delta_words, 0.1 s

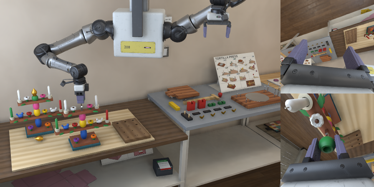R -341 732 1660, 0 100 0, -5 0 100, 38. L 361 318 1488, 0 100 0, -99 0 12, 94. Base. Camera 1037, 0 39 92, 100 0 0

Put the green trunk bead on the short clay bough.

R down 10 close 5 L right 0 B500500500
